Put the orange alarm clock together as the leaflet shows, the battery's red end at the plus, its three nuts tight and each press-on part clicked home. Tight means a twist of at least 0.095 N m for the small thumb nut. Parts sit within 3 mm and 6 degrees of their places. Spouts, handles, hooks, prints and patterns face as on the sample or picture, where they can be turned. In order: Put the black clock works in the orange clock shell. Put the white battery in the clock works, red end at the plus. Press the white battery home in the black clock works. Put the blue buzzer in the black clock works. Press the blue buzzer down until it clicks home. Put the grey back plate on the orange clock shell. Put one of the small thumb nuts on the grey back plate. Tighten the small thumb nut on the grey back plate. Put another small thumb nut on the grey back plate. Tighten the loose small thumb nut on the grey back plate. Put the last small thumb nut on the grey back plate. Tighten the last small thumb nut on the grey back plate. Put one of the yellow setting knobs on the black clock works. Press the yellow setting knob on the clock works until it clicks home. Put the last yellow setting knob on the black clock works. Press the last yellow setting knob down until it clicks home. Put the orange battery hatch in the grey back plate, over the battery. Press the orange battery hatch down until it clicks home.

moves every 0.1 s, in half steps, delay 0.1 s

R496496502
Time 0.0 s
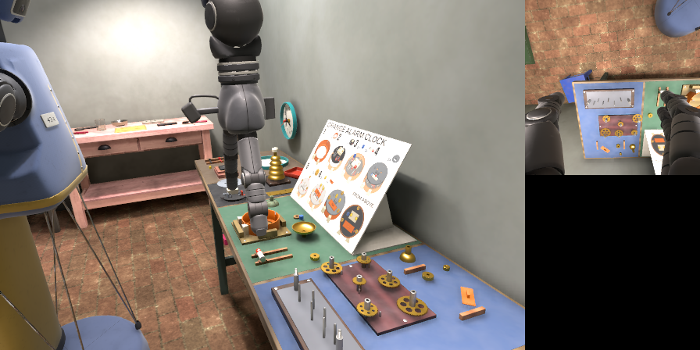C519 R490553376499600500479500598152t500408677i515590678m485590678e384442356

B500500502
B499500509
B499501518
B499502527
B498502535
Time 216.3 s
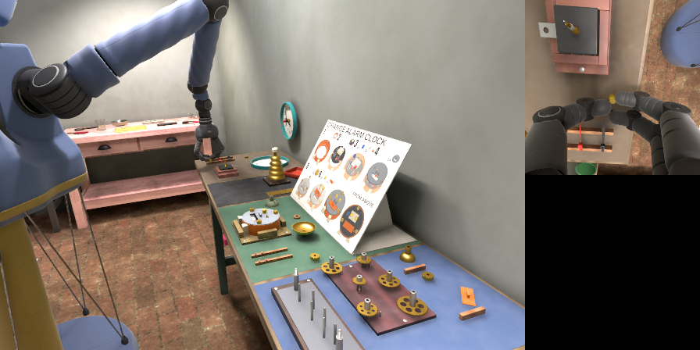C519 R430608639500600500402500478000t500486659i515513661m485506658e459449560

R535460406500548500500
R536468401498550499500
R534472400498552499500
R535476403497552500500
R532482413497548500500
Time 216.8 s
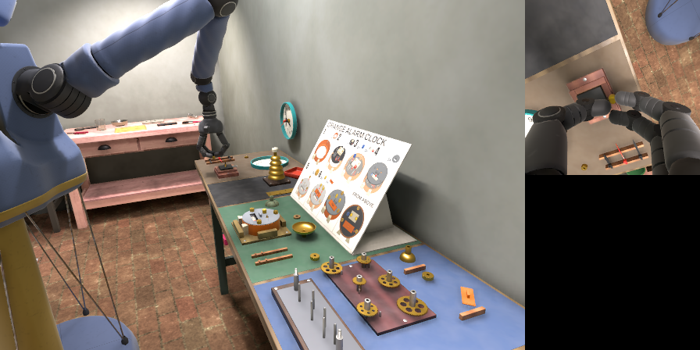C519 R441599613500600501403500526000t500486659i515513661m485506658e469452525

R528486425498542499500
R527488430498540499500
R525490436496538499500
R521492440496534499500
R520492445498534499500e499518436
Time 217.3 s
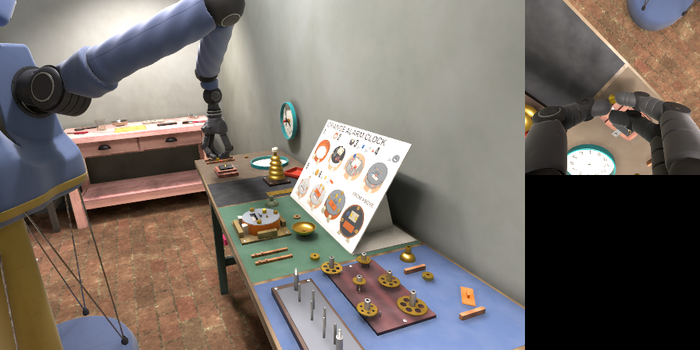C519 R448596594500600501420500560000t500486659i515513661m485506658e473462499

R521494443498534499500e484478449
R522494436498538499500e465434463
R525494428498544499500e450408469
R529494424500548500500e449416465
R534496417500550500500e459450448
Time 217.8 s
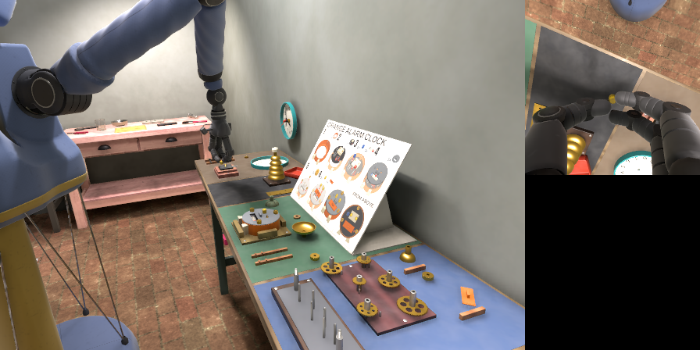C519 R455596576500600500449500586000t500486659i515513661m485506658e463445487

R536500411500554500500e467476434
R536504404499560502500e470484431
R538506398499564502500e466482433
R540504397498564499500e462480438
R538504398498564499500e461480442
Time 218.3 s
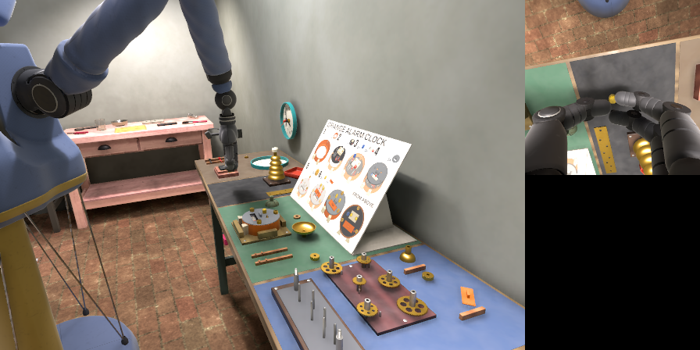C519 R467597549500600500506500600000t500486659i515513661m485506658e452438468

R538502398500564500500
R539502394500564500500
R539500394498560499500
R538500395497560500500
R538498395499558502500
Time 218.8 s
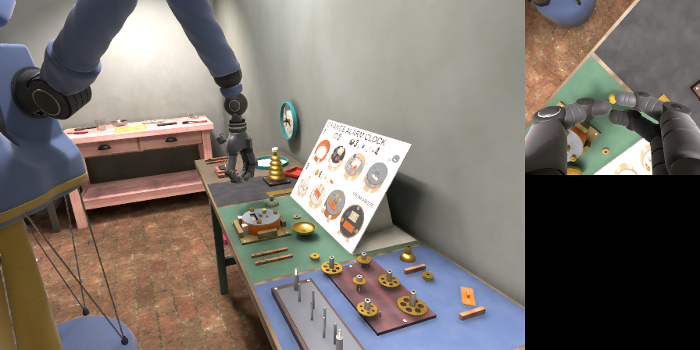C519 R478598520500600500562500578000t500486659i515513661m485506658e440433452

R537498397500556500500
R538498395498554499500t500505497i500491495
R537500397498552499500
R536500399498550499500
R535502403499546502500
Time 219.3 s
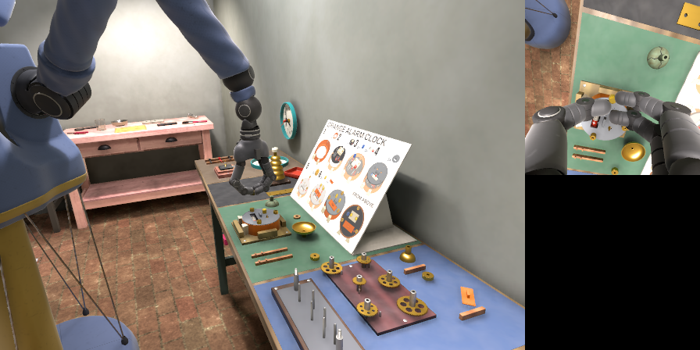C519 R489599491500600501593500537000t500486659i515513661m485506658e430432440

R532504416499542502500
R528508428498540499500
R520514452498526499500
R510516475
R505510491
